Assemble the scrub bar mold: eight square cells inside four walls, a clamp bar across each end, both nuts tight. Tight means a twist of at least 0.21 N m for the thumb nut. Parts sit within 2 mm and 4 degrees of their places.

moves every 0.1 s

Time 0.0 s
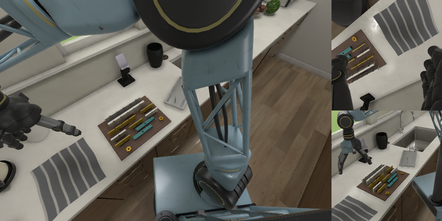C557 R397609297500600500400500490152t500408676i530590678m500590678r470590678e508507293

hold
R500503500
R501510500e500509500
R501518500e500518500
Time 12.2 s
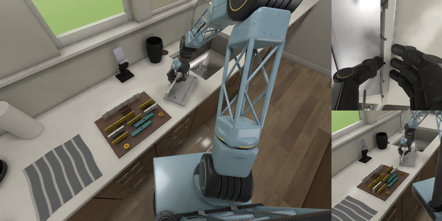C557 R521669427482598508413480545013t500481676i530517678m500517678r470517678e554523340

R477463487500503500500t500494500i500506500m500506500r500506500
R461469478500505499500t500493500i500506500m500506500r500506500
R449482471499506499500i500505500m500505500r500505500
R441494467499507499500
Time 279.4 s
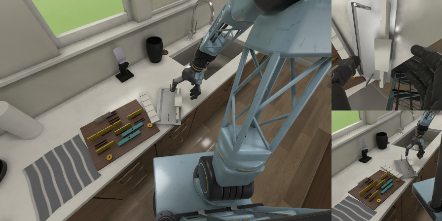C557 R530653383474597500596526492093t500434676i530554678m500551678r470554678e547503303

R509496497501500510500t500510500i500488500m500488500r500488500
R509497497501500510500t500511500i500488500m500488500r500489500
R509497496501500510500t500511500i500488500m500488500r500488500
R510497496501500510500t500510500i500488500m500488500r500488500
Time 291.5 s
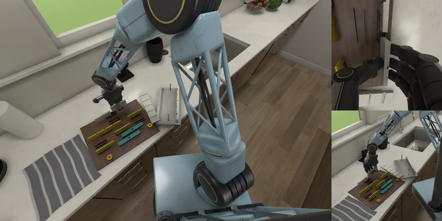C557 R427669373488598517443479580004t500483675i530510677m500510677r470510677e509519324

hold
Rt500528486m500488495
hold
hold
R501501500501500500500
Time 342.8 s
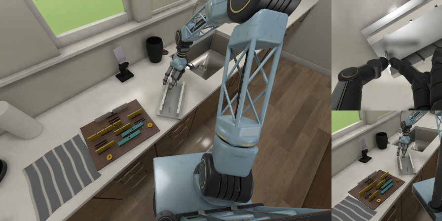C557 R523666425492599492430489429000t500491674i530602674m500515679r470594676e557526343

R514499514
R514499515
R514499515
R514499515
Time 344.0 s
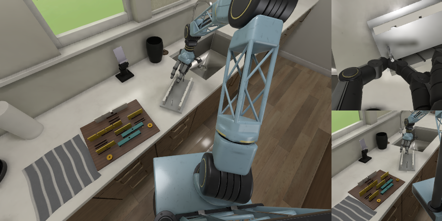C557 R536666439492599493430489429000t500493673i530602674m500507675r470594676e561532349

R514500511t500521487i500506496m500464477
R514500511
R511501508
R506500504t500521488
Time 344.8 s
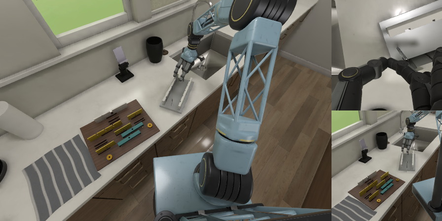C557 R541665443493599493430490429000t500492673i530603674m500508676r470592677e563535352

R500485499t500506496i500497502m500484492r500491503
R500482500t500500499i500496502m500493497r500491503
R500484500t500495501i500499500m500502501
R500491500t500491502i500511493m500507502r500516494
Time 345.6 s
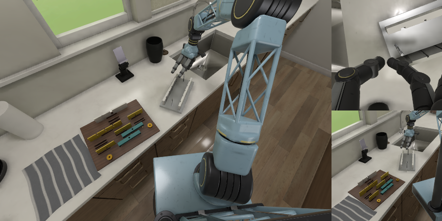C557 R541658443493599493430490429003t500484676i530623659m500510678r470623658e563532349

R499500497500499500500t500495500m500508500
R497500493500497500500t500492500m500511500
R493499487500493500500t500490500m500511500
R490498481500490500500t500492500m500508500
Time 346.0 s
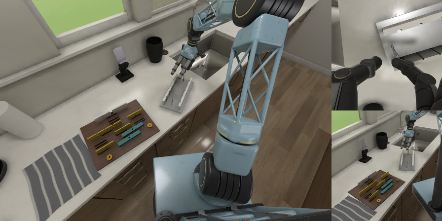C557 R539658440493599492435490425022t500476676i530624657m500522678r470624657e563531348

R490499481500490500500
R493499485500493500500
R496499493499496500500
hold
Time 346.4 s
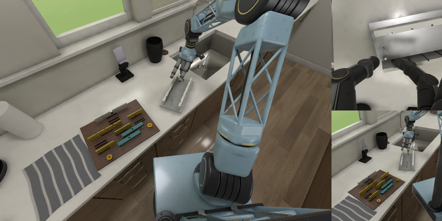C557 R536658435494599492442490419029t500473676i530624657m500525678r470624657e563528345

R500501500
R500501500500500500500
R500500499
Rt500501500
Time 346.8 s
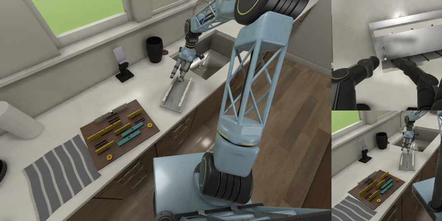C557 R536658435494599491442490419029t500473676i530624657m500525678r470624657e563528345

R500500500
R500503500500499500500
R500508500500497500500
R500515500500496500500
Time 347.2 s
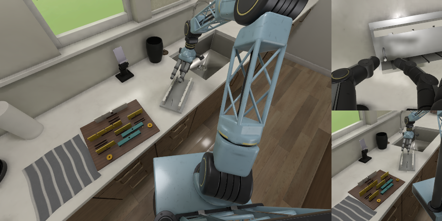C557 R536660435494599491445489417028t500474676i530624657m500525678r470624657e563529345

R500517501500495500500
R500514501500496500500
R500509500500497500500
hold
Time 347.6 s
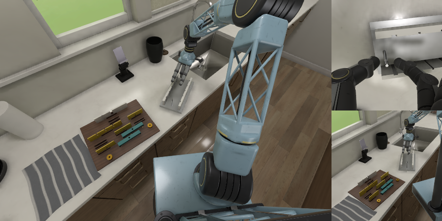C557 R536666435495599491449489415028t500474676i530624657m500525678r470624657e563531348

hold
R500500500
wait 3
Rt500502501m500497500
Rt500504501m500494500
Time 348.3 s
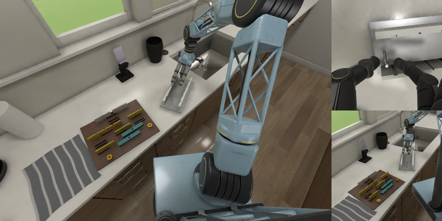C557 R536666435495599491449489415026t500474676i530624657m500524678r470624657e564532348

Rt500505500
Rt500506500m500494500
Rt500506500m500494500
Rt500506500m500494500
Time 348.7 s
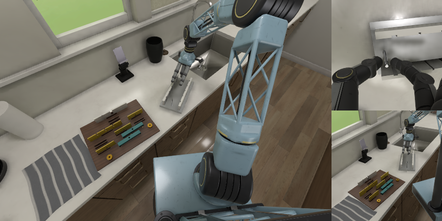C557 R536666435495599491449489415013t500480676i530624657m500517678r470624657e564532348

Rt500506500m500494500
Rt500506500m500494500
Rt500506500m500494500
Rt500500499m500497499
Rt500508496i500499501m500487494r500498501
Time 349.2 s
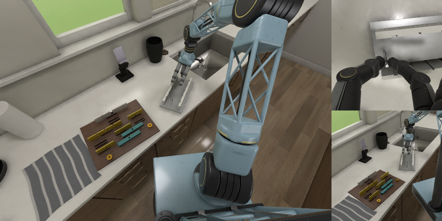C557 R536666435495599491449489415004t500484677i530624657m500512679r470624657e563532348

Rt500519490i500496503m500472484r500495504
Rt500529485i500492507m500460474r500493506
Rt500528485i500492507m500460474r500492506
Ri500492506r500492506
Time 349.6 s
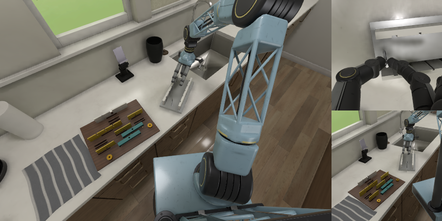C557 R536666435495599491449489415000t500486675i530618663m500510678r470618662e564532348

Ri500492506r500492506
Ri500492505r500492505
Ri500492505r500492505
Ri500493504r500492505
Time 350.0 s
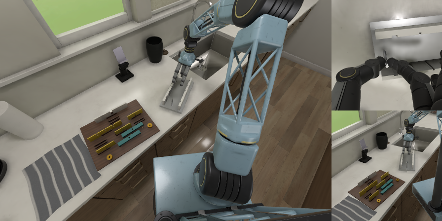C557 R536666435495599491449489415000t500486675i530608670m500510678r470608669e563532348

Ri500493504r500492505
R500499500i500493504r500492505
R501499501
R502499503
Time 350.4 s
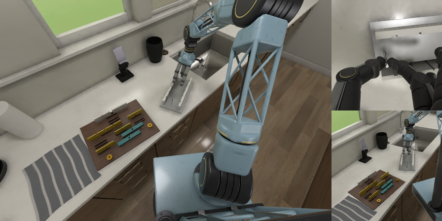C557 R536666435495599491449489415000t500487675i530601674m500510678r470599675e564532349

R504499505i500497501r500498501
R506499508
R509498512
R512499514t500522488i500497501m500457473r500499500
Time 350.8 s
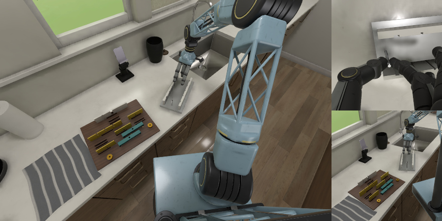C557 R538666437495599490449489415000t500492673i530597675m500515679r470598675e564533350

R513500516t500519489m500454471
R513500515
R511500514t500519490r500498501
R511500514
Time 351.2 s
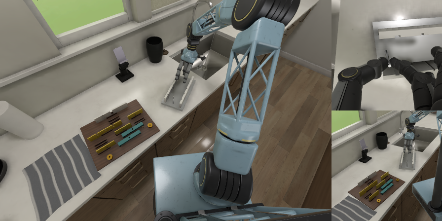C557 R541666441494599490449489415000t500492673i530595676m500515679r470597676e566536352

R511500514
R510500515
R510500515
R510500514
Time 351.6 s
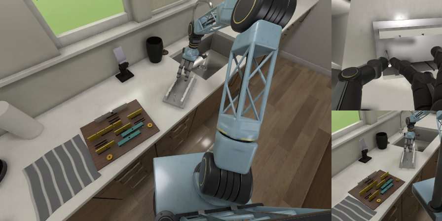C557 R544666446494599490449488415000t500492673i530595676m500515679r470595677e567538355

R511500514
R510500513
R510500512t500518490m500453470
R507500509
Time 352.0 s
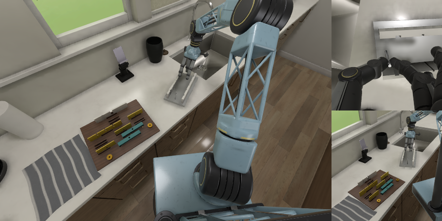C557 R547666449494599490449488415000t500491673i530595676m500515679r470595677e568541357

R506500507
R503500503
R501500500
R499500498
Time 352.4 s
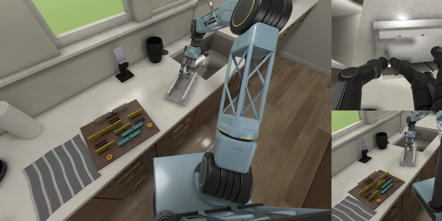C557 R548666450494599490449489415000t500491674i530595676m500514679r470595677e568541357

R498500496m500453468
R498500496
R498500497
hold
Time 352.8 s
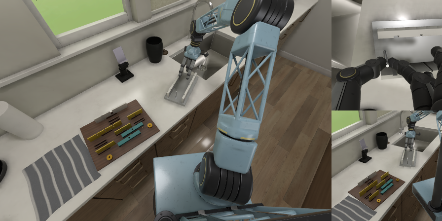C557 R547666449495599491449489415000t500488674i530595676m500511678r470595677e568540356

Rt500523489
hold
Rt500515493m500469482
Rt500504499m500492497
Rt500499500m500501500
hold
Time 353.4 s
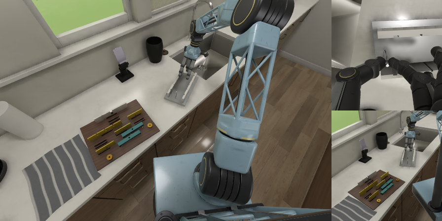C557 R547665449495599491449490415004t500486675i530595676m500513679r470595677e568540356

Rt500499499
Rm500500499
Rt500497499m500503499
Rt500492500i500512494m500509499r500512493
Rt500490501i500517491m500508500r500517491
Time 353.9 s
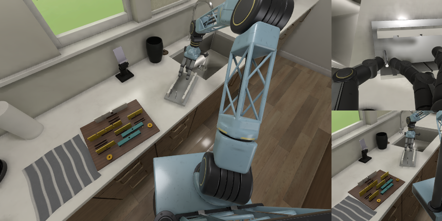C557 R547666449495599491449489415013t500481674i530600674m500518678r470600674e568540356

Rt500493501i500517490m500505500r500523486
Rt500498501i500516489r500517488
Ri500514489r500511492
Rr500508493
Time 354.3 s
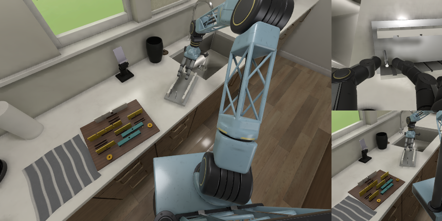C557 R547666449495599491449489415021t500477676i530620661m500521678r470620661e568540356

Ri500506495
hold
Ri500502499
R501500500
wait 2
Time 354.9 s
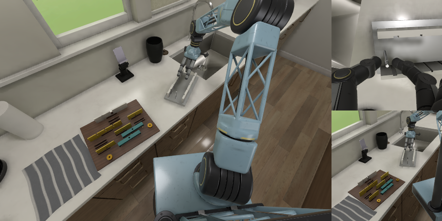C557 R547666449495599491449489415020t500477676i530625657m500521678r470624657e568540356

hold
R500496500t500499500m500501500
R500492500
R500486500
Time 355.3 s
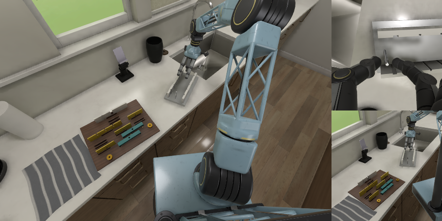C557 R547664449495599491449489415022t500476676i530625657m500521678r470624657e568540355

R499483499
R497482498500499500500
R492485495500498500500
R480491487499494500500
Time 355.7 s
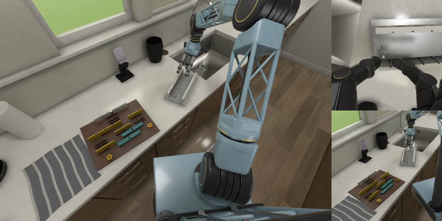C557 R545657448495599491451490414022t500476676i530625657m500521678r470624657e567537353

R467497479499490501500
R454501470498487501500
R446500465498485501500
R442499463498483500500
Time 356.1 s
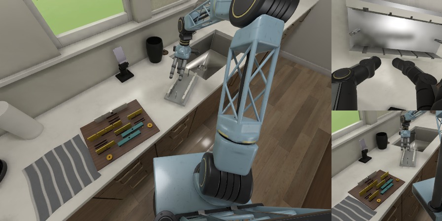C557 R526657436496599488468487406022t500476676i530625657m500521678r470624657e562532349

R441499462498483500500e476489491
R442500462498483501500e476491492
R442500462497483501500
R442500463497483500500
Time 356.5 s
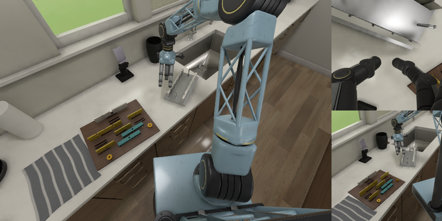C557 R502657421499599484492484402022t500476676i530625657m500521678r470624657e552528346

R441500463498483500500
R441500462498483500500
R442499462497483500500
R442500462497484500500
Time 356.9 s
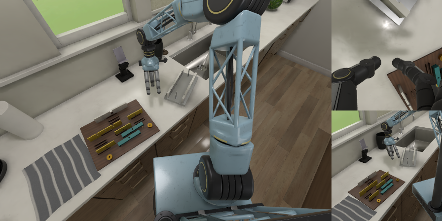C557 R478657406504598482515481403022t500476676i530625657m500521678r470624657e542527345

R442501463497484500500
R442500462498483500500
R442500462498483500500
R442500462498483500500
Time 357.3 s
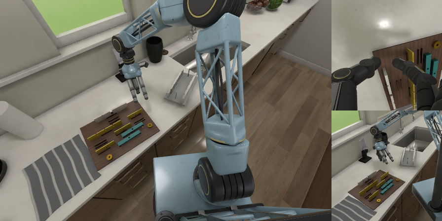C557 R454657390509598480538478410022t500476676i530625657m500521678r470624657e530529346

R444503463498484500500
R449511467498486500500
R458520473498488499500
R473522483499492500500e474514506
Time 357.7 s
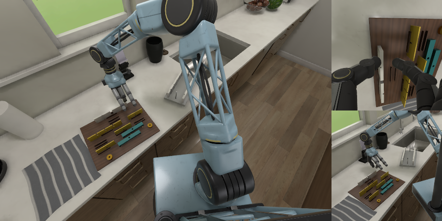C557 R435662378514597480554475420022t500476676i530625657m500521678r470624657e517535348

R486517490500496500500e485508503
R496507496e495503501
Re500502501
hold
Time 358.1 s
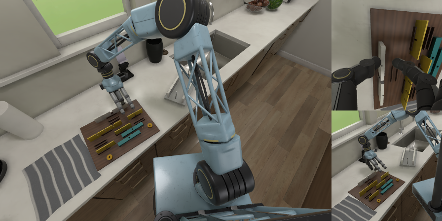C557 R433666377514597480556476421022t500476676i530625657m500521678r470624657e513538349

hold
R500504501
R499508501499499500500
R499514501
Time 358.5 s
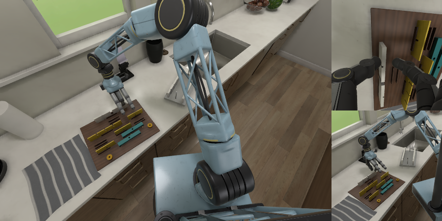C557 R433668377515597480556475421022t500476676i530625657m500521678r470624657e512539350

R500517500
R500518500
R500516500
R500510500
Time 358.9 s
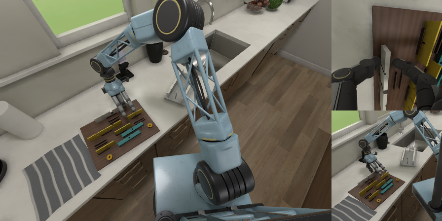C557 R433675377515597480556475421022t500476676i530625657m500521678r470624657e511543353

hold
hold
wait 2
Rt500503500m500497500
Rt500505500m500496500
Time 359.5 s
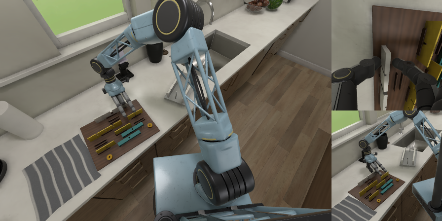C557 R432675377515597480556475421020t500477676i530625657m500520678r470624657e511543353

Rm500496500
Rt500505500m500496500
Rt500505500m500496500
Rm500496500
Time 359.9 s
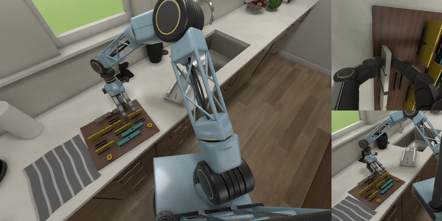C557 R432675377514597480556475421010t500483676i530625657m500516678r470624657e511543353

Rt500505500m500495500
Rt500501500m500499500
Rt500510496i500498502m500484493r500497503
Rt500520490i500494505m500469483r500493506
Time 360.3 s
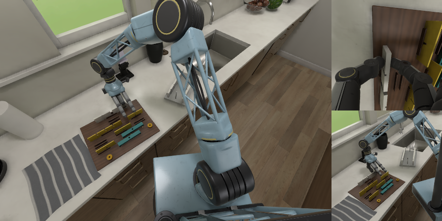C557 R432675377514597480556475421005t500484676i530624658m500513677r470624658e511543353

Rt500527485i500493506m500460475
Ri500492506r500492506
Rt500527486i500492506r500492506
Ri500492506r500492506
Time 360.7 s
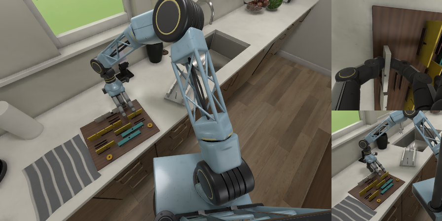C557 R433675377514597480556475421003t500486675i530614665m500512677r470614666e511543353

Ri500492505r500492505
Ri500492505r500492505
Ri500492505r500492505
R500498500i500492505r500492505
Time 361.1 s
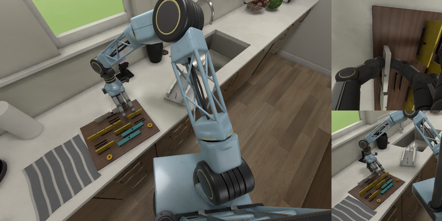C557 R432675377514597480556475421003t500486675i530605671m500512677r470605672e511543353

R501492500i500492504r500493504
R503483501500501500500
R512466502501504500500
R523452505501507501500i500496502
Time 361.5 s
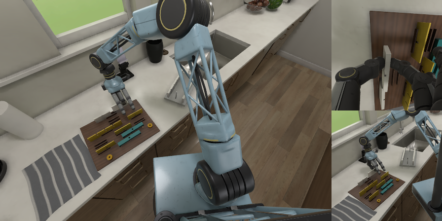C557 R436666377514597480553476419003t500486675i530598675m500512677r470599675e514539350

R543443509501513501500
R559444513500518501500
R570457515500522500500e548460464
R573473515500523500500
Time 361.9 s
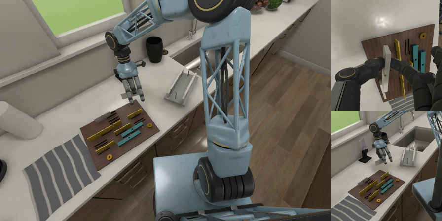C557 R459646382507598479531478408003t500486675i530595676m500512677r470599675e531522337

R574488516501524500500
R575496517501524500500
R575499516501523500500
R574500515501523500500
